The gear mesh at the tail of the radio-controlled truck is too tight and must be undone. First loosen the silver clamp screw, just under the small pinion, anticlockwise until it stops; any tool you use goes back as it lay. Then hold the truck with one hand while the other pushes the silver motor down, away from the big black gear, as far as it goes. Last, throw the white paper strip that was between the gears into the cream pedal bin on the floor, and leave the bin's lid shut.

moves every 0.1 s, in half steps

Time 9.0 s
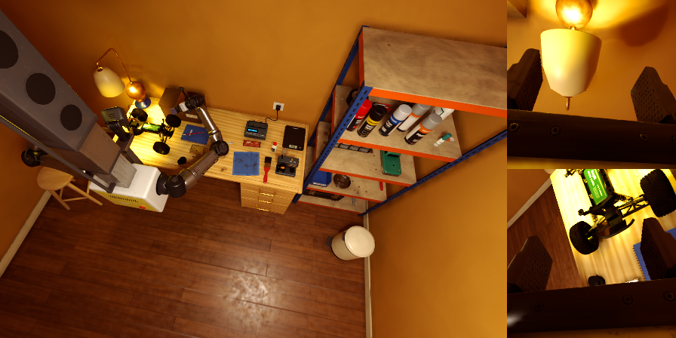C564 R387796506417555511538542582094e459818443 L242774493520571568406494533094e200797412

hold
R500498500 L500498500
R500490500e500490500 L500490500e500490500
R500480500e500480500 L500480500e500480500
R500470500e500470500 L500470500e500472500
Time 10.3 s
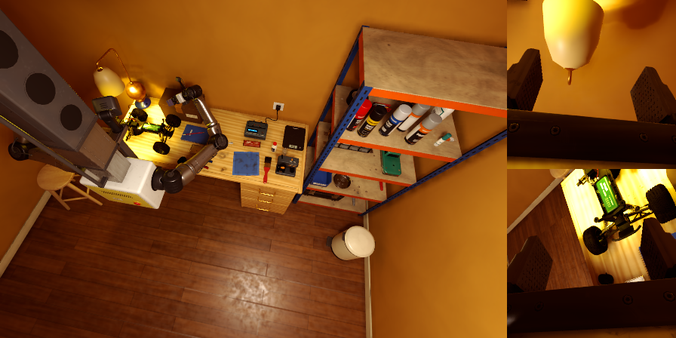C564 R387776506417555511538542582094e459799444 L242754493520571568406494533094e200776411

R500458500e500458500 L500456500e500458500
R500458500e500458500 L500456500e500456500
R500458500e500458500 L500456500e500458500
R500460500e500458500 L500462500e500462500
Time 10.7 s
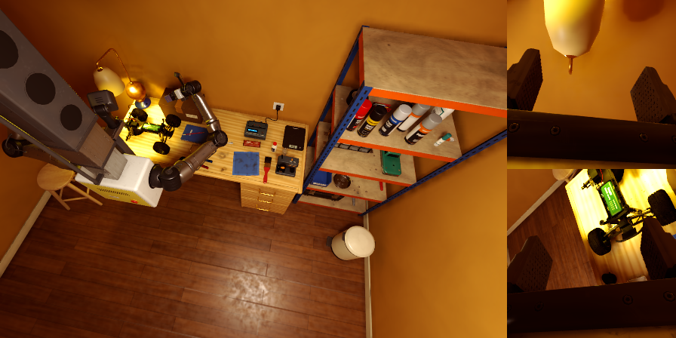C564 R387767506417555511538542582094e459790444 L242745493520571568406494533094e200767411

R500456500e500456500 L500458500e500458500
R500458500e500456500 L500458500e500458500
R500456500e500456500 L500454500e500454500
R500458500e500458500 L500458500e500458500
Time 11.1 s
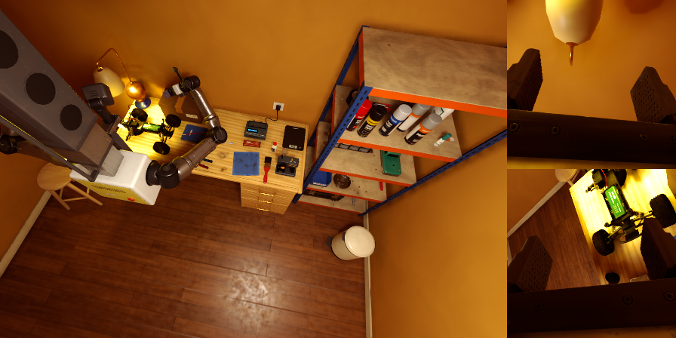C564 R387759506417555511538542582094e459781444 L242736493520571568406494533094e200759411

R500456500e500456500 L500458500e500456500
R500456500e500456500 L500458500e500458500
R500456500e500456500 L500456500e500456500
R500458500e500458500 L500458500e501458502
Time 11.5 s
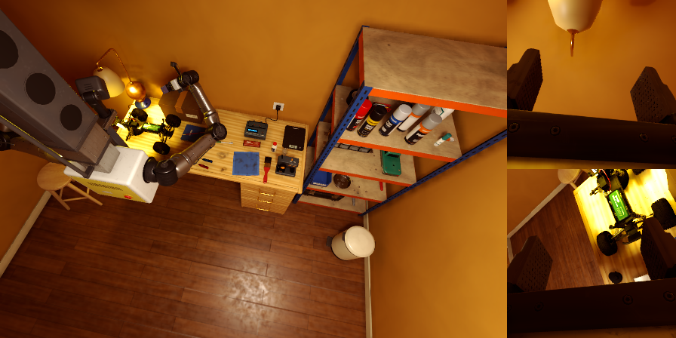C564 R387750506417555511538542582094e459772444 L242727493520571568406494533094e200750411

R500458500e500458500 L500456500e500456500
R500460500e500460500 L500460500e500460500
R500460500e500460500 L500462500e500462500
R500458500e500458500 L500460500e500460500
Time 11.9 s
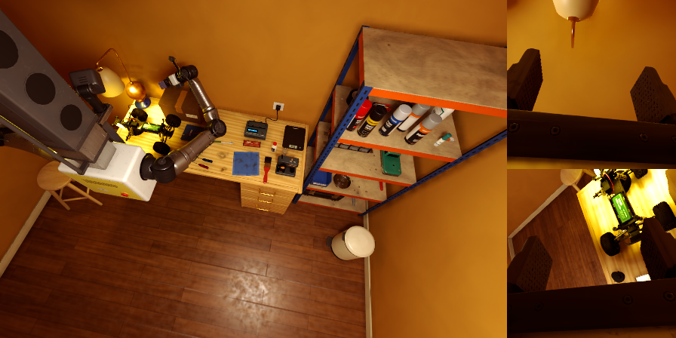C564 R387741506417555511538542582094e459764444 L242719493520571568406494533094e200741411

R500458500e500458500 L500456500e500458500
R500462500e499460498 L500460500e501462502
R500472500e500466496 L500470500e501472502
R500480500e501476497 L500482500e501482502
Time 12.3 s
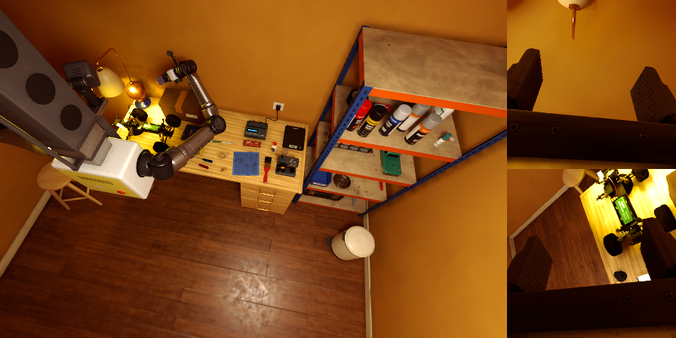C564 R387733506417555511538542582094e459756443 L242711493520571568406494533094e200734411

L500492500
hold
hold
hold
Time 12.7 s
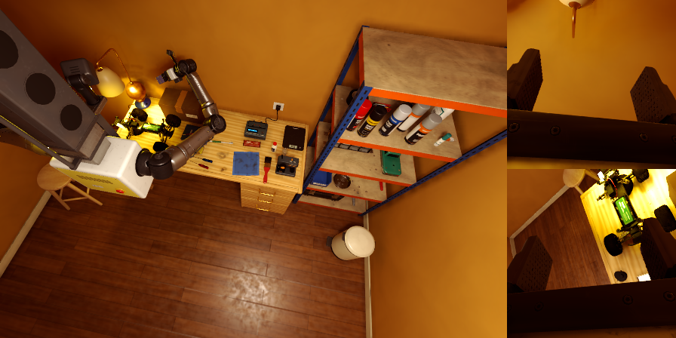C564 R387733506417555511538542582094e459755443 L242710493520571568406494533094e200733411

hold
hold
B500506500
B500519499
B501535499
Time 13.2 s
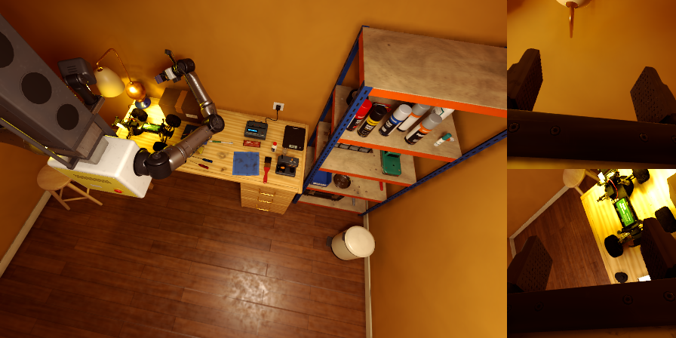C564 R383732506417555511539542582094e456755444 L238710494520571568406494533094e197733412

B501548498
B500557498
B500561498
B501559498
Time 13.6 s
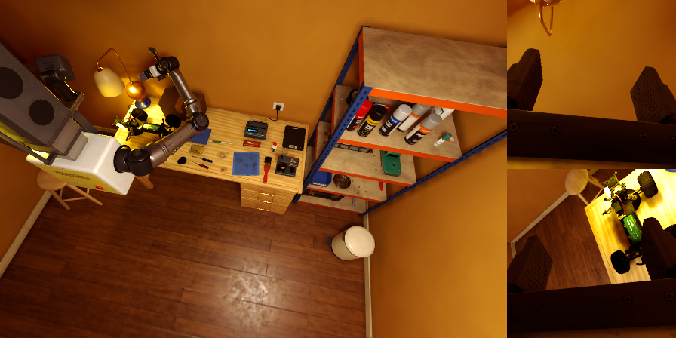C564 R360733510417555512539542582094e435755447 L215710499520571568406494534094e176733417

B501553498
B500542498
B500528499
hold
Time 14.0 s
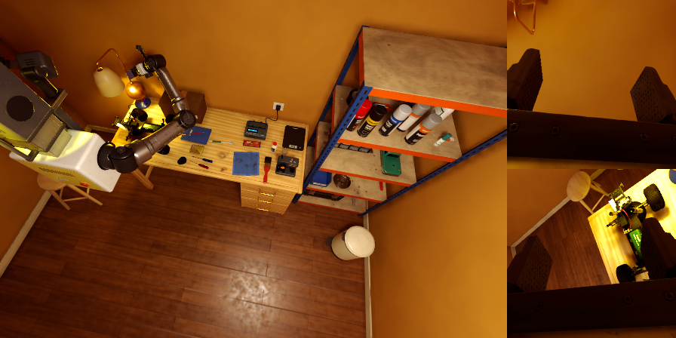C564 R345733513417555512539542582094e417755450 L200710503520571568406494534094e158733421

hold
hold
hold
hold
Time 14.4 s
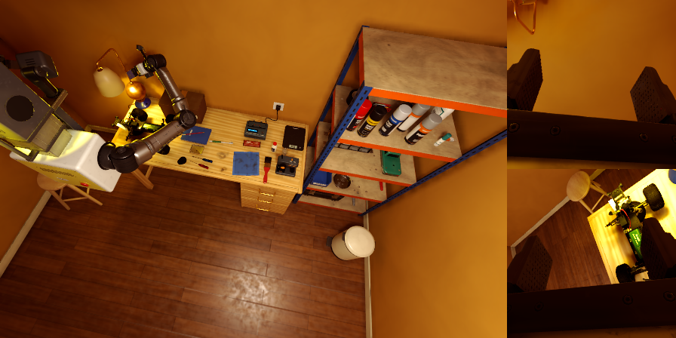C564 R346732513417555512539542582094e417755450 L201710503520571568406494534094e158733421

hold
hold
R511514485500500494472 L530532499489504483500
R524530467499502487500 L559562499476510464500
R537546452497502482500 L576582497468512455500
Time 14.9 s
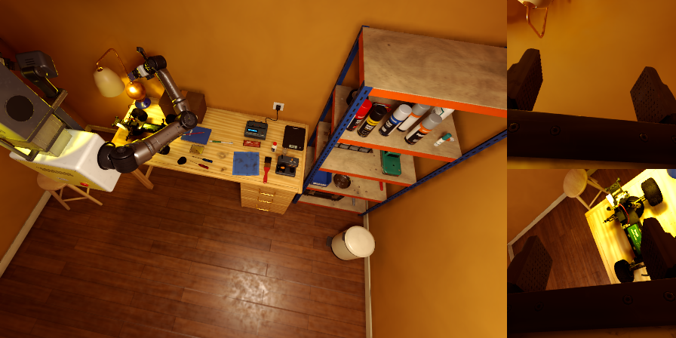C564 R348735510420558512541540582093e420756448 L206716503531573562407508537094e158735422

R541552444498502479500 L576578497470512454500
R546558440498502477500 L577578499470512454500
R548562435497502475500 L576576497469512452500
R549564432496500474500 L576576497467512453500
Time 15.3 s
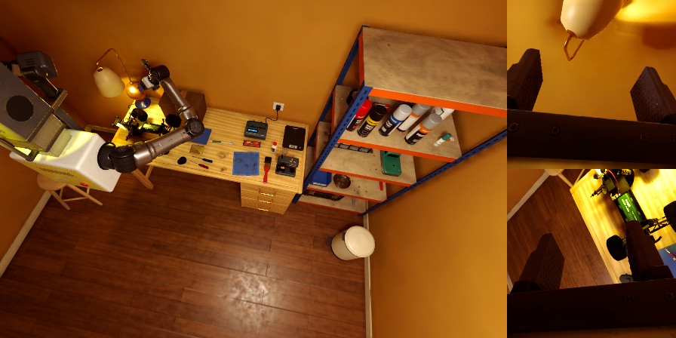C564 R357747498430570513549534580066e431758437 L222732502559569542420545538094e159742423

R551564431498500473500 L576574497468512455500
R553564433498502473500 L573568496468510455500e505516507
R552564433498502473500 L570562493466508455500e509530514
R551564431496502474500 L569552489463506459500
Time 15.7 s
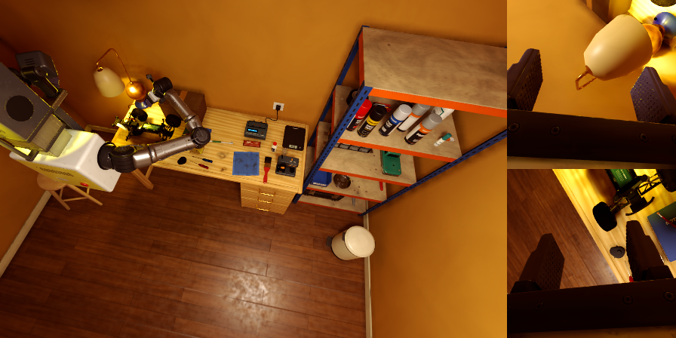C564 R368760484445582513555525580066e441759423 L237746501582554522442577528094e160747424

R552564433497502475500 L568542487460504462500
R552566435500500478500 L566536483458502463500
R553568441502500484500 L564534482457500465500
R550572447505498492500 L561534481455500466500
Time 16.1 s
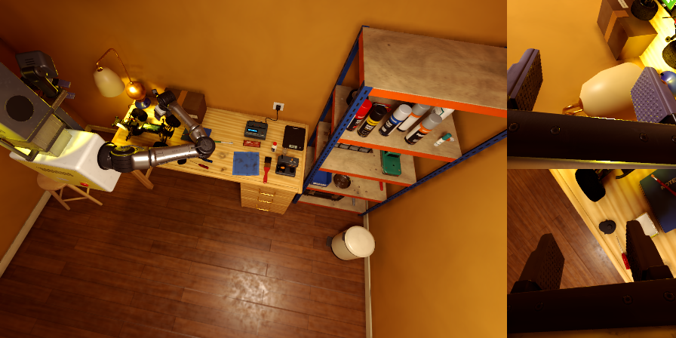C564 R378774471458590513559516579066e449759407 L251754498594534507466594503094e164760428

R551574453507496497500 L562532483455502466500
R551576459510494503500 L562532483457502465500
R551578466512492508500 L563532485457500465500
R550580468513492512500 L560532483455500466500
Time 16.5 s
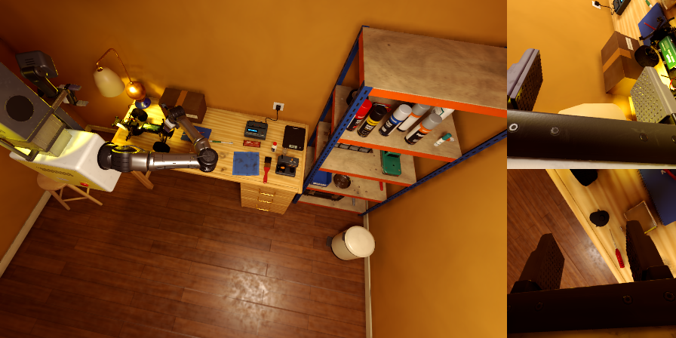C564 R389790462456588517556512582066e454756387 L264761495599510500490596473094e171774430

R548580469514492514500 L560532483453502467500
R551580470514492514500 L559532482453502471500
R551580470514490514500 L561534481450502476500
R548580469514492514500 L558534478448502481500
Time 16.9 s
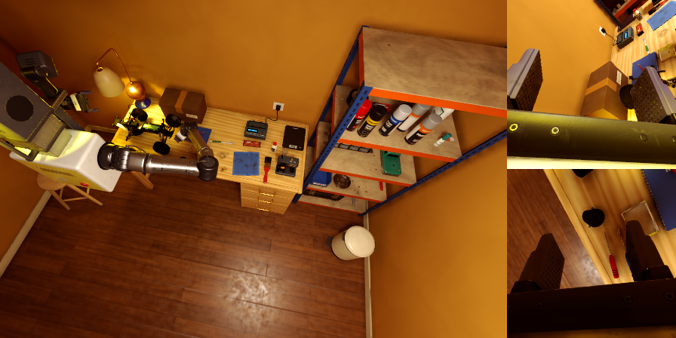C564 R399806456446581523549509587066e456749373 L276768491599489499508581442094e179787429

R548580469514492514500 L558536478447504484500
R548576469514492514500 L557536476445504485500
R547574471513492512500 L558534478445504485500
R541568474513492512500 L558534478446504487500
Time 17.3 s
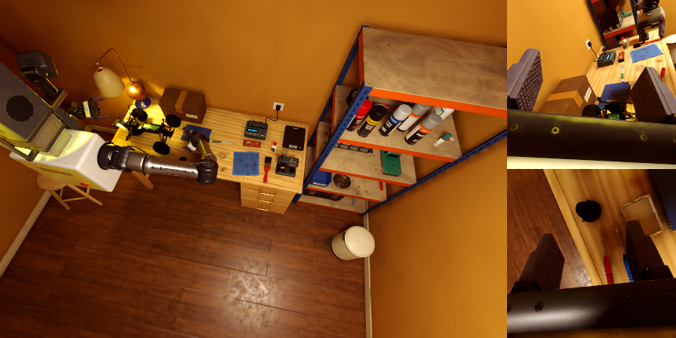C564 R409822450437573527544505590066e456748368 L288775486597477503514551415094e185794428

R536562476512492510500 L556536479447504486500
R531550480510494509500 L552534480449504485500
R526542484509494507500 L550532481452504486500
R521534488507496506500 L543528484460504490500
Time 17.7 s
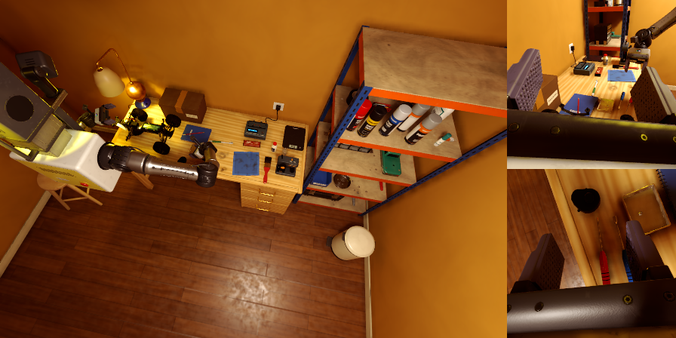C564 R415833445431566529540501592066e455753367 L299782482595469510515516402094e193802426

R515526490505496502500 L536522488467502491500
R508514493503498501500 L522514491479500495500
hold
hold
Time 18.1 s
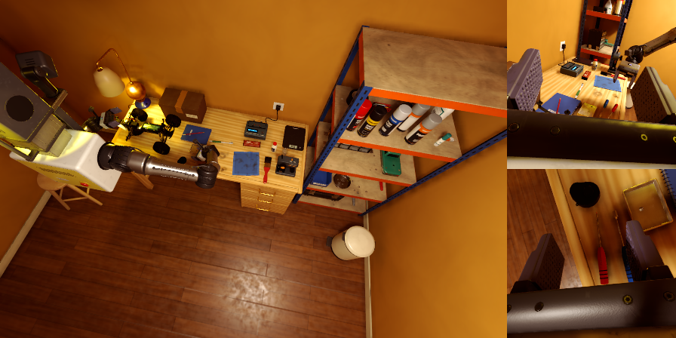C564 R418836444429564530538500592066e454756367 L304785480593467514515499401094e196805424

hold
R507524497500500500473 L518500513489496498500
R513550495 L537502524476492499500
R519572493 L551504532467490498500
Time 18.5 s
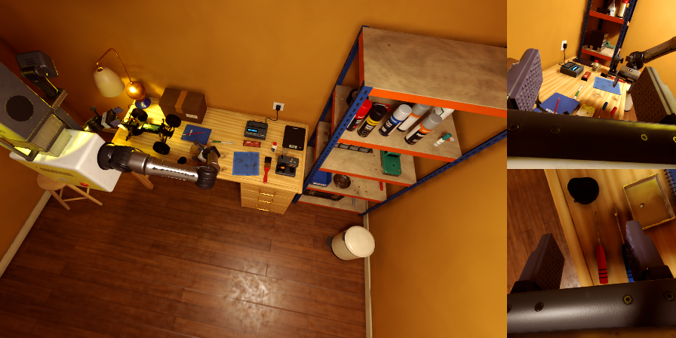C564 R419841443429564530538500592066e453759367 L308785483593468519517491402094e199806426

R521580492500502500500 L551504532468488499500
R522586490 L552506529466488500500
R521586488e476560516 L553510527467490502500
R520582490 L554514522465492505500
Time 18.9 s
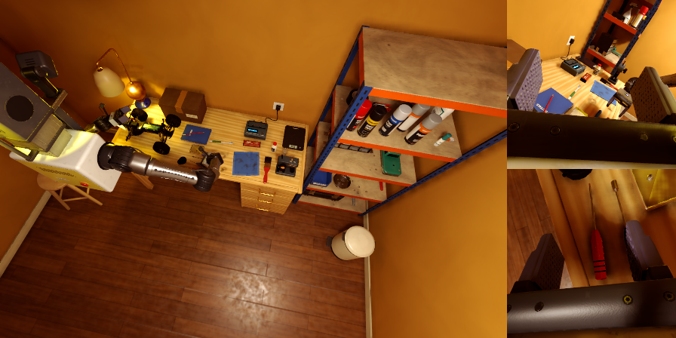C564 R423858441429564530539500592066e449772369 L319787489591474533524468408094e206808433

R516574496 L553514516468492506500
R506564498 L547514512471494507500
R496554501 L542516510474496506500
R493538505 L536514510478496504500
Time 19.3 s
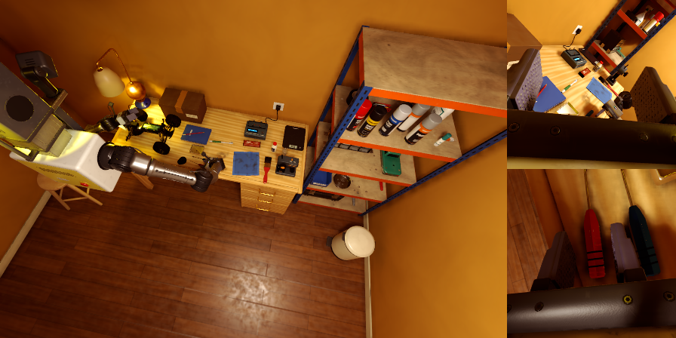C564 R425872441429564530539500592039e443783373 L329790492590485541530451418094e213807441

R495526504 L528512506482496505500
R498514501 L518504502489498504500
L506502500496500501500
L500500500
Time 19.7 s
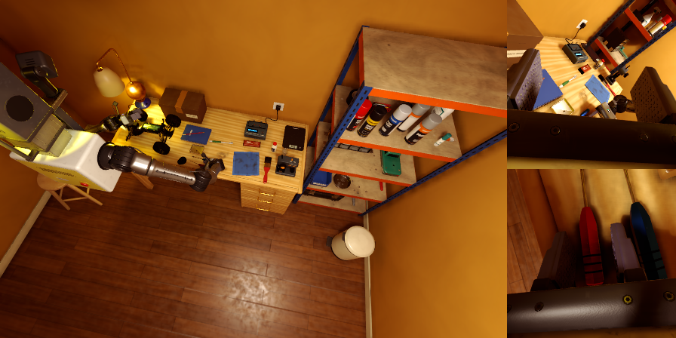C564 R424875441429564530539499592039e441786374 L333791493589491544532445423094e216807444

R499500498498502501461
hold
R500500500500500500500
hold
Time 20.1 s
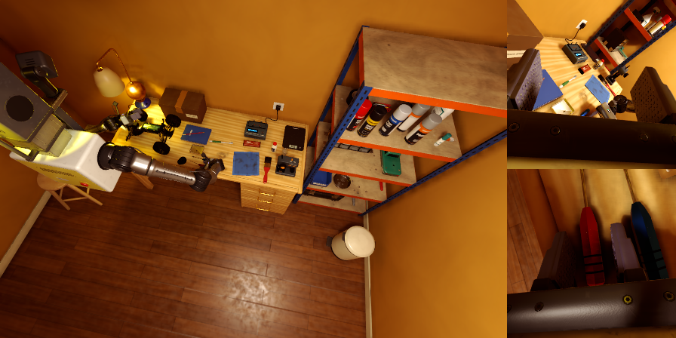C564 R424875441430564530540500592038e441786374 L333791493589491544532445423094e216807444

hold
hold
hold
hold
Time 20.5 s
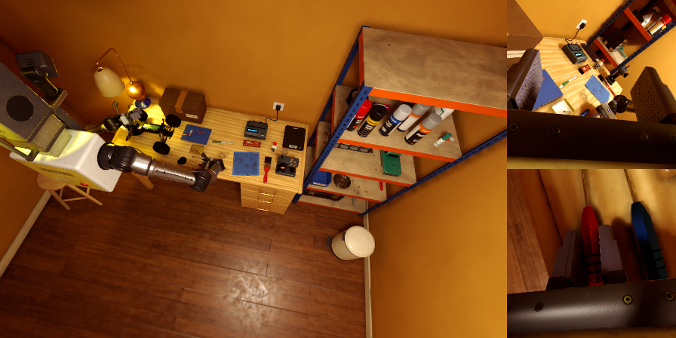C564 R424875441430564530539500592018e441786374 L333791493589491544532445423094e216807444

R500496500 L502502499498500501500
R502482499 L518510495490500506500e507486525
R506462498 L536520493479498512500e518480542
R510438498 L548526490474498516500e529478549
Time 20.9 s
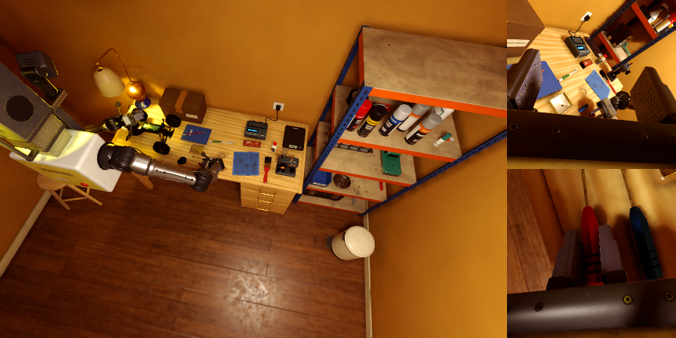C564 R424870441430564530540500592018e443783373 L337794492589500545536440429094e217805448

R510424498499502503500 L551530487472498517500e537480546
R499420503495512508500 L549532483471500520500
R486428509489520515500 L546532480472500521500
R475442514486526518500 L540534476475500524500
